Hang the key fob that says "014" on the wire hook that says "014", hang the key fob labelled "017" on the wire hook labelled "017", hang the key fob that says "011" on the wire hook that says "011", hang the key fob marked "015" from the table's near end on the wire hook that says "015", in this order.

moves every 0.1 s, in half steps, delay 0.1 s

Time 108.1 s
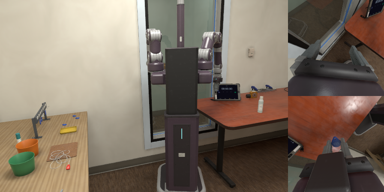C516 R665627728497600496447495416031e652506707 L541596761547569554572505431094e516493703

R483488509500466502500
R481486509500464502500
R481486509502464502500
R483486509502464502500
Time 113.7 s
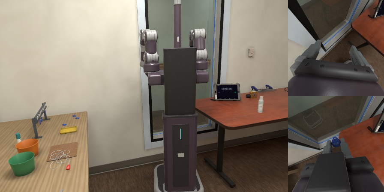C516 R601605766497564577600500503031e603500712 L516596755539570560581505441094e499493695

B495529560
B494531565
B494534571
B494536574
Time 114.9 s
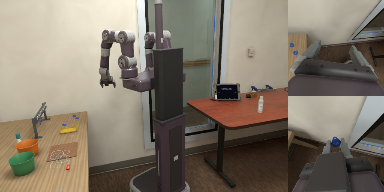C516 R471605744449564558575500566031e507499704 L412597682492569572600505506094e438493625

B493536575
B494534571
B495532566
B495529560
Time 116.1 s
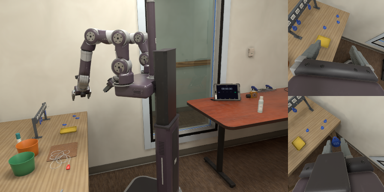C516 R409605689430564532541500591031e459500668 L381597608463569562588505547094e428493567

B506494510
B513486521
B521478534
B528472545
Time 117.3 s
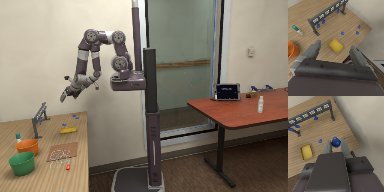C516 R345605687423564495494500600031e398500691 L357596603439569538556505582094e418493587

B540462564
B535466556
B530471547
B522478536
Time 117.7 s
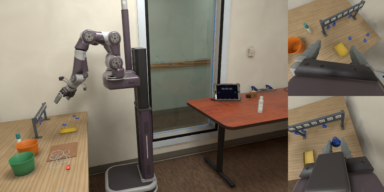C516 R320605678426564481476500597031e375499692 L349597597433570526540505591094e412493593

B514485524
B507492512
hold
hold
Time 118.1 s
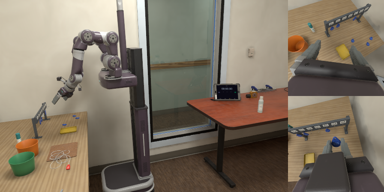C516 R317605676426564479473500596031e369499691 L348596596432569524537505593094e411493595

hold
hold
hold
hold
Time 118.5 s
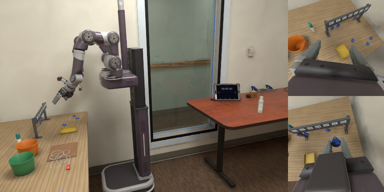C516 R317605676426564479473500596031e369500691 L348597596432569524537505593094e410493595

hold
hold
R496504503
R485514506
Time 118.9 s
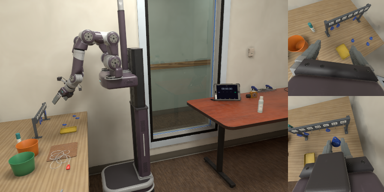C516 R317605676426564479473500596031e368500692 L348596596432569524537505593094e410493595

R471530512
R458542518500502500500
R447554524
R439564525502502498500
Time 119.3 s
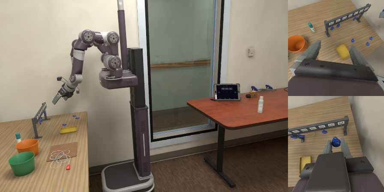C516 R307615679426564479473500596031e361510694 L348597596432569524537505593094e410493595

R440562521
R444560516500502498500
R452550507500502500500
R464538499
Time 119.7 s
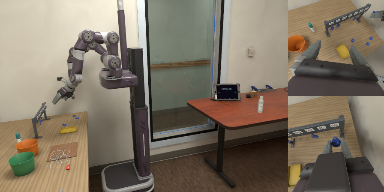C516 R294628682427565480474500597031e354523697 L348597596432569524537505593094e410493595

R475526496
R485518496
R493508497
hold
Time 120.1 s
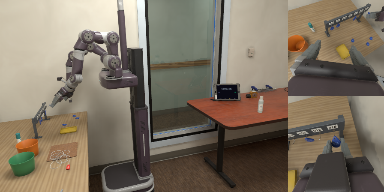C516 R290632682426565481475500597031e352529696 L348597596432569524537505593094e411493595

hold
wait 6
R502498500499500504500
R502496500497500510500
R502496500495500519500
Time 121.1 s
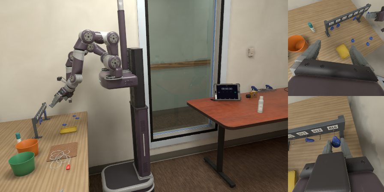C516 R290632681425563480475500597031e353530696 L348597596432569524537505593094e410493595

R500496498494500525500
R502498498495500523500
R502498500496500517500
R504498499
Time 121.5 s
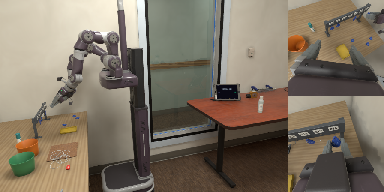C516 R290632681416550478475500597031e353536697 L348597596432569524537505593094e410493595

hold
hold
hold
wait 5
R500502500
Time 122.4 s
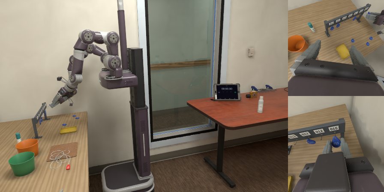C516 R290632681415549478475500597031e354536697 L348597596432569524537505593094e410493595

R496504501500498502500
R494506499
R494506499
R496506499499500504500
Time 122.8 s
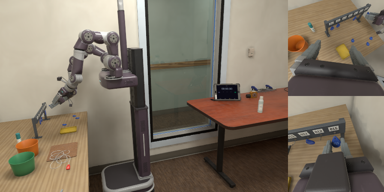C516 R288634681415548477474500596031e353539697 L348597596432569524537505593094e410493595

R496506499497500508500
R493504497496502515500
R494504499495502519500
R496504499493500523500
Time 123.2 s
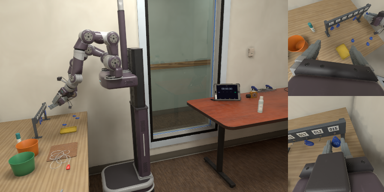C516 R287635680411539477475500597031e354545697 L348596596432569524537505593094e410493595

R496502499495500521500
R496502499498500512500
R496502499499500506500
R494500499499500504500
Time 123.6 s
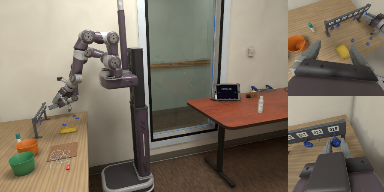C516 R286636680407529476474500597031e354552697 L348596596432569524537505593094e410493595

R493500497499500506500
R493498497
R494498499
R496498501
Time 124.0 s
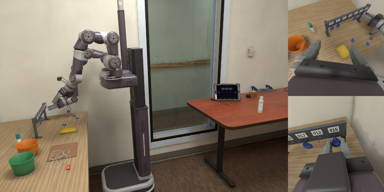C516 R284636679407526475474500597031e354554697 L348597596432569524537505593094e410493595

R498498500
hold
hold
hold
R502498500498500500510
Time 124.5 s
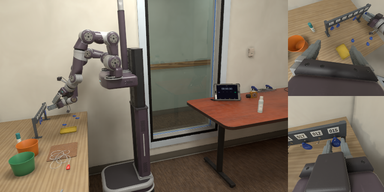C516 R283636679407526475474500597031e354555697 L348597596432569524537505593094e410493595

hold
hold
hold
R506496501
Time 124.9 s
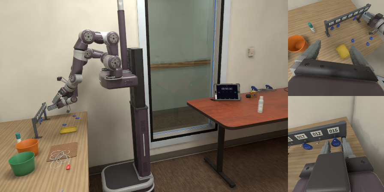C516 R283636679407526475474501597041e354555697 L348597596432569524537505593094e410493595

R515494504
R529490508
R544486512
R555482514
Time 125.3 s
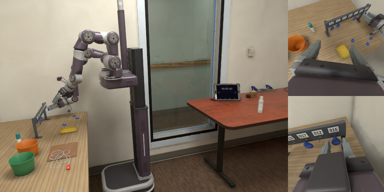C516 R288635681407526475474500597041e355552698 L348597596432569524537505593094e410493595

R561482515
R561482515500500502500
R559482514
R550484511
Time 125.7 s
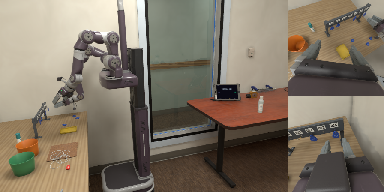C516 R300632684407526475474500597041e358548700 L348597596432569524537505593094e410493595

R535488507
R519492505
R508496503
hold
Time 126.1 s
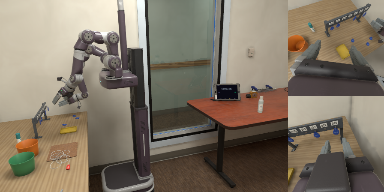C516 R307630686407526475474500597041e359546701 L348597596432569524537505593094e410493595

hold
hold
hold
hold
